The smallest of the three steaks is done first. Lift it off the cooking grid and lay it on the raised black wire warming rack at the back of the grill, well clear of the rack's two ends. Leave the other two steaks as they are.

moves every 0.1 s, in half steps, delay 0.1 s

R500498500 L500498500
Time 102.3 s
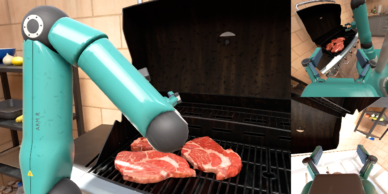C514 R503543398492507599407535490096e455495362 L366520383597507521518530406096e332499304

R494506503495492497500
R485522509488480490500
R476540511482464483500
R468558512479450476500
R465566509477442468500
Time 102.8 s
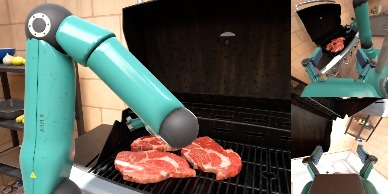C514 R499550400473518594415542467096e458495359 L366520383597507521518530406096e332499304

R468566504479440463500
R473562499485442462500
R479560496489440463497
R487558496493440463500
R494554499497440462500
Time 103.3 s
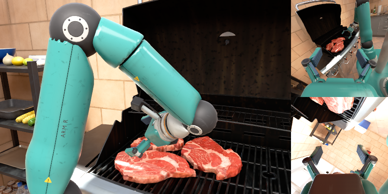C514 R491570401436549559473557422095e473496353 L366520383597507521519530406096e332499304

R500552500501440461497
R505550503503440461500
R510546508505442462500
R515544513509440464500
R520542519511440463500
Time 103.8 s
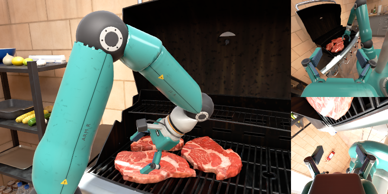C514 R492583402434570525534559426092e481499356 L366520383597507522519530406096e332499304

R523538526512440465497
R523532534514440467497
R522530543516440466500
R522526551518440466500
R522522559518440468500
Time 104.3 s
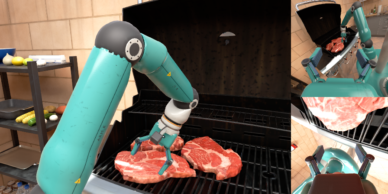C514 R499594413455589500587544477089e488504365 L366520383597507522519530406096e332499304

R519516566518440468500
R514512573521438470500
R507506580523438469500
R503502587523440469500
R495496593523440471500
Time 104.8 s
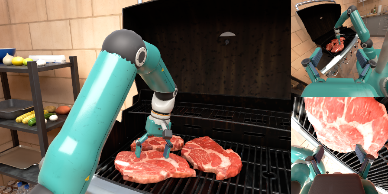C514 R502598432481598500593518533089e489507373 L366520383597507522519530406096e332499304

R488492596523440471500
R478486596523442471500
R470482595521442473497
R465476594522444475500
R461474591522448475500
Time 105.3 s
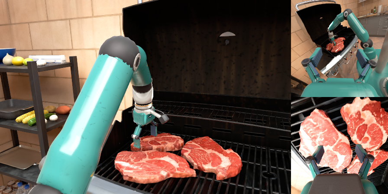C514 R495594462505598518555482582086e484510385 L366520383597507522519530406096e332499304

R459476575521458480500
R465480553515468485500
R479486530508482490500
R494492511504494497500
hold
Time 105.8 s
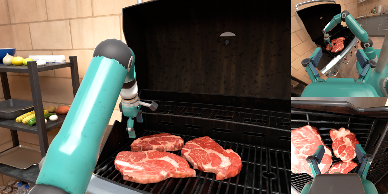C514 R487590475511594531529467590086e480511389 L366520383597507521519530406096e332499304

hold
hold
hold
hold
R502496498
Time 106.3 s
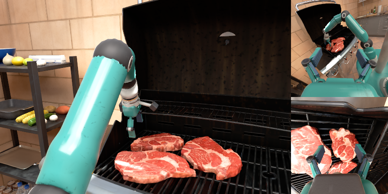C514 R487590475510594532529467590086e481511389 L366520383597507521518530406096e332499304

hold
hold
R500500500
R503512504
R506526509
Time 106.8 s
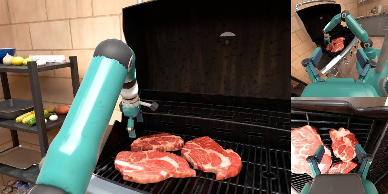C514 R488591475510594531529467590086e481511389 L366520383597507521518530406096e332499304

R507540513500498500500
R507546515
R507542513
R506534509
R503532506
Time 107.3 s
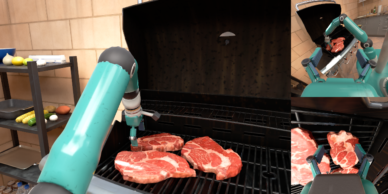C514 R489602479510594531528467590086e482516396 L366520383597507522519530406096e332499304

R503532504
R502526502
R500520502500500500476
R500512502496500501500
R503504506494500501460
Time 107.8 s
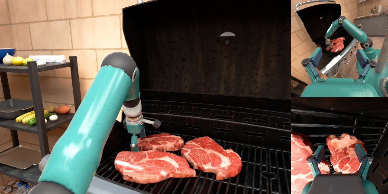C514 R490610480510595530529468590079e482520399 L366520383597507521519530406096e332499304

R503502506504500499462
R502506502515500495460
R504512499525500491490
R502516502527500491490 L502498502
R500516502515500495490
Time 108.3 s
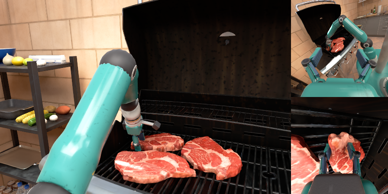C514 R490609480515588545526452584052e483517396 L366520382597507521518530406096e332499304

R501510506504500499490
R501504506500500500490
R503500504500500500490
R502502502500500500490
R502502502500500500490
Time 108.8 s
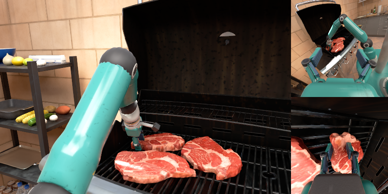C514 R490608481515587547526451583037e483516395 L366520382597507521518530406096e332499304

R500502502500500500490
R502502500500500498490
R502502500500500498490
R500504500500500500490
R500504500498500500490
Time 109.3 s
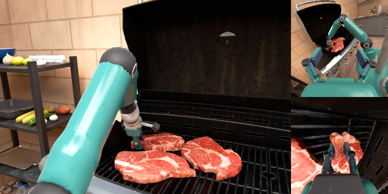C514 R490608481515587548526450583025e483516395 L366520382597507521518530406096e332499304

R502504500498500500490
R502504500500500500490
R502504500500500500490
R500504500498500500490
R500504500498500500490
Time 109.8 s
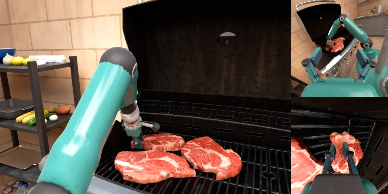C514 R490608481515587548526450583020e483516395 L366520382597507521518530406096e332499304

hold
R502502500
R502494500
R502482498
R502474498
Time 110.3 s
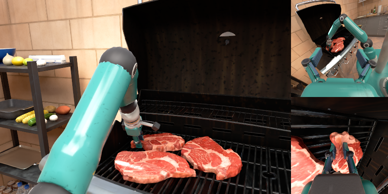C514 R490607481515587547526451583019e483516394 L366520383597507521518530406096e332499304

R504468497502500500500
R503466493
R502460489
R501448482502500498500
R503438473504500497500
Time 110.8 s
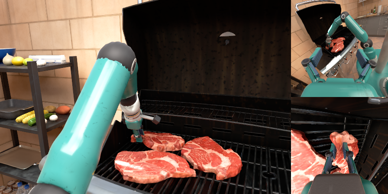C514 R491598478515587547526450583018e482511388 L366520383597507521518530406096e332499304

R504430467
R503428465502500500491
R504426469502502500491
R507422472502502500492
R512414475504504497500
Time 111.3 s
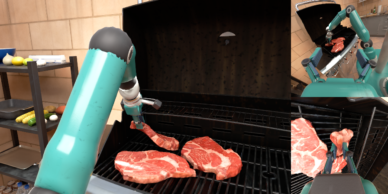C514 R492581471516586549527449582014e481505376 L366520383597507521518530406096e332499304

R514408477506508497493
R515406481506510497493
R517406484506510497493
R517410484506510499500
R518416486506510497494
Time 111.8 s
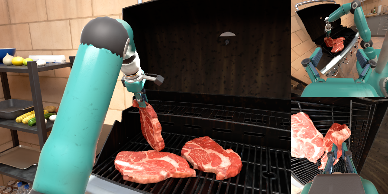C514 R496557465521584550532445577011e481501365 L366520383597507521518530406096e332499304

R514436487506508497494
R509456492504506497495
R504476497502502498495
R500488500502500498495
hold
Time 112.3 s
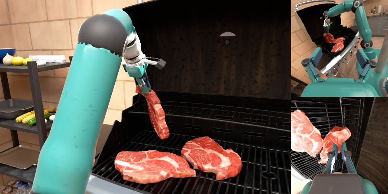C514 R499545464525582551535443575009e480500362 L366520383597507521518530406096e332499304

R499494496502500500500
R499494496
R502492498
R511482494505504495500
R524468487509508492500
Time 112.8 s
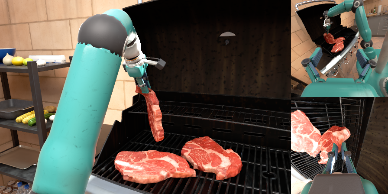C514 R500545463526582552536442573009e480500361 L366520383597507521518530406096e332499304

R540450476515514491500
R557436469520520486500
R567428465521524484500
R569424464521526484500
R571424468523526481500
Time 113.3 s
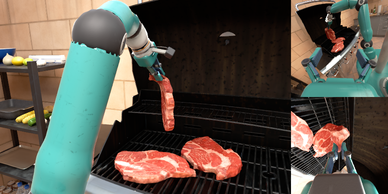C514 R515529456544569557541428555009e480498352 L366520383597507521518530406096e332499304

R575428475523524481500
R583444496519522484500
R592466521514522487500
R594488543510520488500
R592500554508516488500
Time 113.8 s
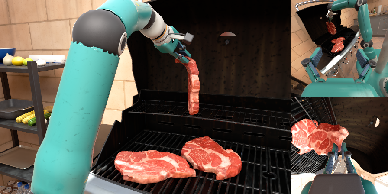C514 R539518458563555555541416535009e481499359 L366520383597507522519530406096e332499304

R588506556506512491500
R586508555507512493500
R582512554505512493500
R575518553504510491500
R555522553503508493500
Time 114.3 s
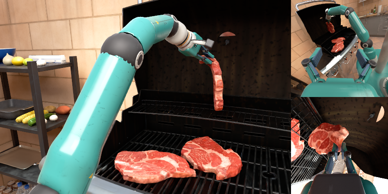C514 R562522474572550549541413528009e489511383 L366520383597507522519530406096e332499304

R529524554502506498500
R487526549498504502500
R450530546497502505500
R435532543497500507500
R432534538498498509500
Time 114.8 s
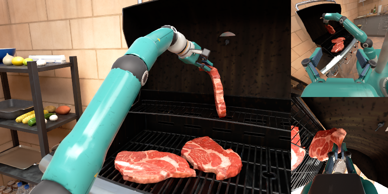C514 R557531486572554544546416529009e488522398 L366520383597507522519530406096e332499304

R436542537496498509500
R440550536495498507500
R445558533495498507500
R448562528494498509500
R457564522494498509500
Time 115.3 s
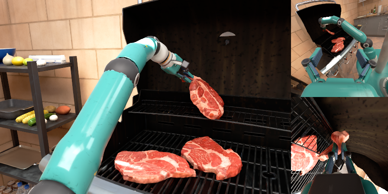C514 R541546495567562541552422533009e483524403 L366520383597507521519530406096e332499304

R463564521496498509500
R469562518496498509500
R474558515495498507500
R481550510495498507500
R489542506497498507500
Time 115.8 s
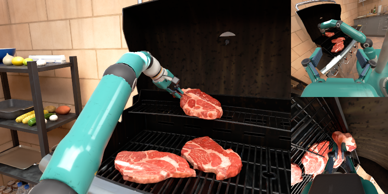C514 R533563499562569538558427537008e481528407 L366520383597507521518530406096e332499304

R494536503497498505500
R498528502497498505500
R500514502
hold
hold
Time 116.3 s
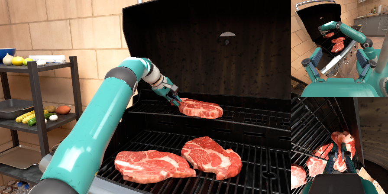C514 R532569500559572537560430539008e482530408 L366520383597507521518530406096e332499304

hold
R502500500500500502525
hold
hold
hold
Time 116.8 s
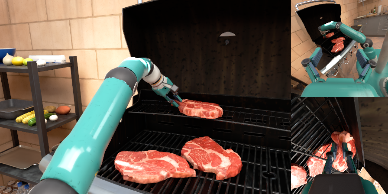C514 R532570500558572537561431539022e482530409 L366520383597507521518530406096e332499304

hold
hold
R498496498500500500505
R493488495
R486478490500500500508
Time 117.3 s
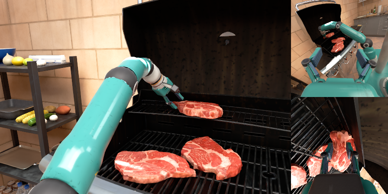C514 R532569500558572537561431539039e482529408 L366520383597507521518530406096e332499304

R477466484
R470460479500500500517
R461460475
R451464469500500500527
R440466463
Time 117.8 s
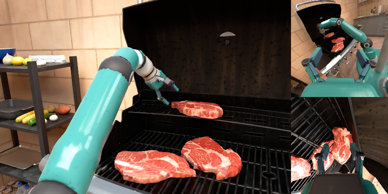C514 R522560494559572537561430538066e479519400 L366520383597507521518530406096e332499304

R433464458500500500524
R437468459
R447474465498500500507
R463482477
R475488485
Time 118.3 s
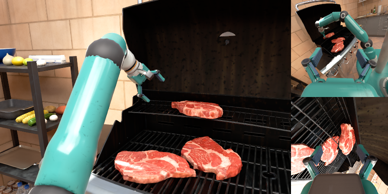C514 R507553484559572538560430539096e476511391 L366520383597507521518530406096e332499304

R486492490
hold
hold
hold
hold
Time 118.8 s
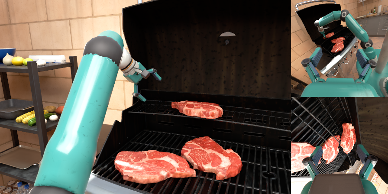C514 R505552483559572537560430539096e475509389 L366520383597507521518530406096e332499304

hold
hold
hold
hold
hold
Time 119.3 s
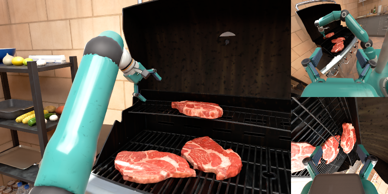C514 R505552483559572537560431539096e475509389 L366520383597507521518530406096e332499304

hold
hold
hold
hold
hold
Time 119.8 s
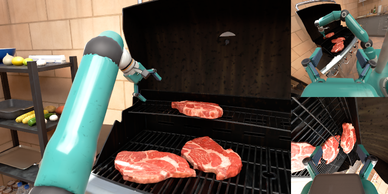C514 R505552483559572537560431539096e475509389 L366520383597507521518530406096e332499304

done
